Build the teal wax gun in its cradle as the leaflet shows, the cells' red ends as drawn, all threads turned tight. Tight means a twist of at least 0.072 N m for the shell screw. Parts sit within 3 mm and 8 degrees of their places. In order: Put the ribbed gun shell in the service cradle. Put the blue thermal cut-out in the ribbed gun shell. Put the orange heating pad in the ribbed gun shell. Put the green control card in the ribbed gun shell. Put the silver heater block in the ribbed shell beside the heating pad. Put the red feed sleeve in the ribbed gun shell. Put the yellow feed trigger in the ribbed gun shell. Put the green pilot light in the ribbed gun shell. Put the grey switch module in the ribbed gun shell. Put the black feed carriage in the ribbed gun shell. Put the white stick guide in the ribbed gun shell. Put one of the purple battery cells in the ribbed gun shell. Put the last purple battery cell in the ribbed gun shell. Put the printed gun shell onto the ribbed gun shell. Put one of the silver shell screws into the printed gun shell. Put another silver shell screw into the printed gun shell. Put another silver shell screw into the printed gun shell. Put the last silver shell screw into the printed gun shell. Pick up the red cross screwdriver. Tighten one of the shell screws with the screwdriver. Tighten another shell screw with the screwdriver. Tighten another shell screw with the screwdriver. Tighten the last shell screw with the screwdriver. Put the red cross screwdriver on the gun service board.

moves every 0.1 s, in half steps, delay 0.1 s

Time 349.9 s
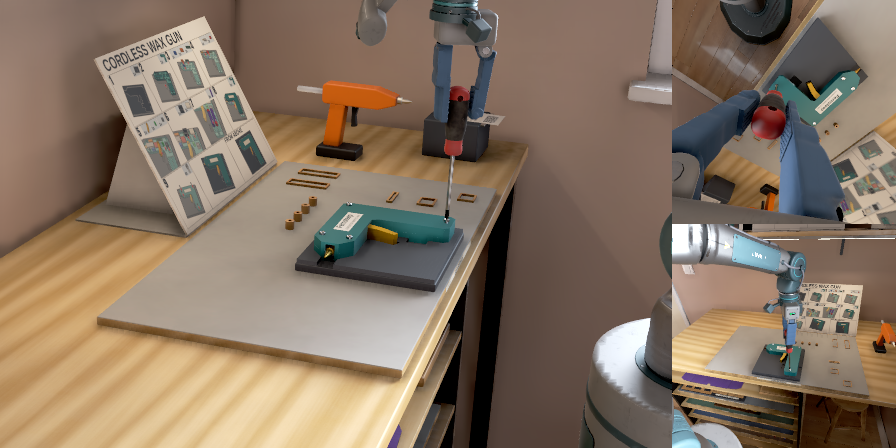C520 R543601649501600497405500469031e607513584

R516498488499376498500
R519496493499378498500
R518496495499378498500
R519498499499378498500
R518498503501376498500
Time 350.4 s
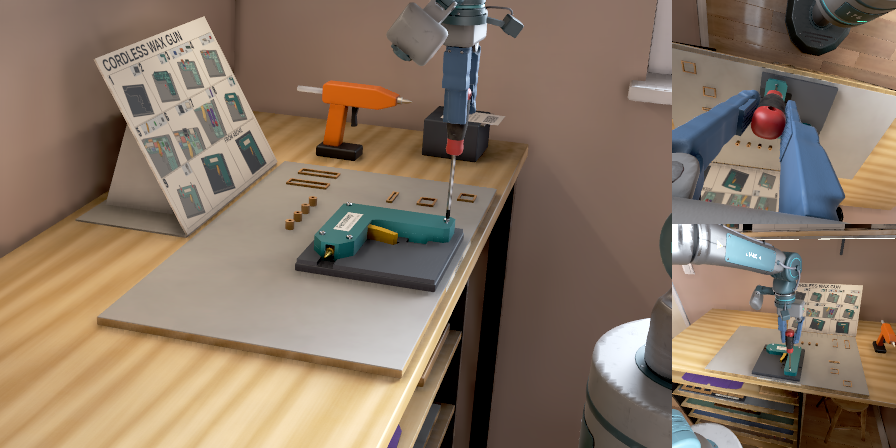C520 R546601647503600499483499401031e609513582

R517498507501376498500
R514498510501376498500
R511498513500378500500
R509498513500378500500
R505498512502376501500
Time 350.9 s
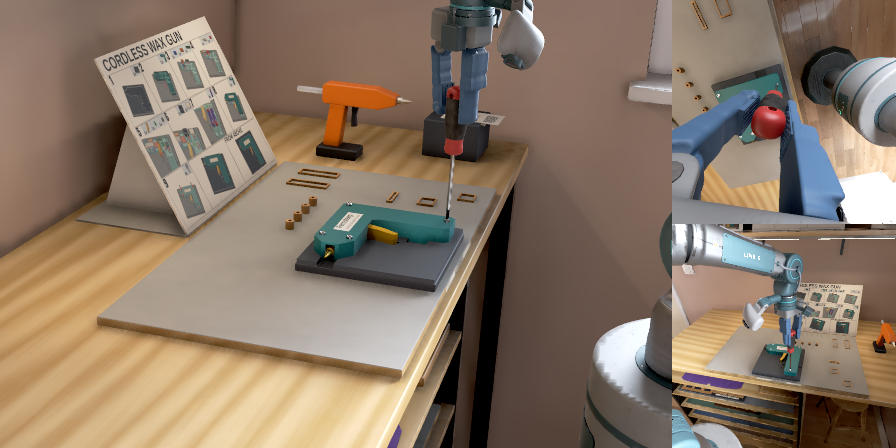C520 R550602650502600501579499439031e611512581

R502498509502384499500
R501502502502424499500
R502504494502478501500
R502502486500544500500
R499502481498594499500
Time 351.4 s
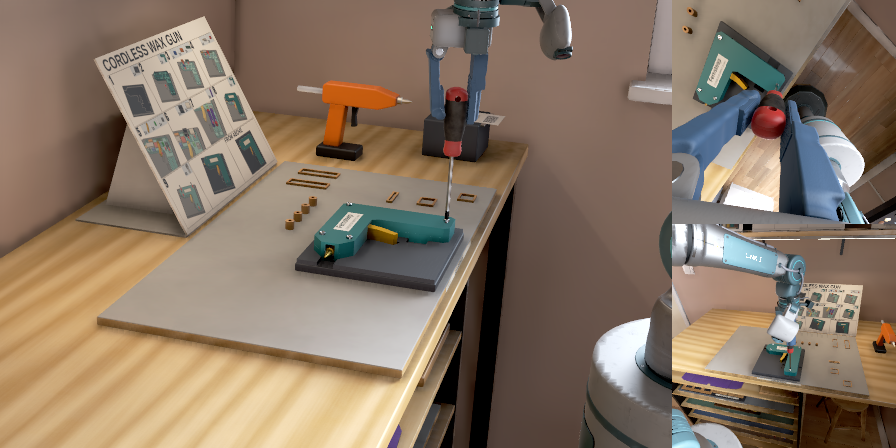C520 R550602651501600504600500497031e611512580

R493502479498620501500
R491502481498626501500
R490502485497628503500
R487502488497628503500
R484502491499628504500
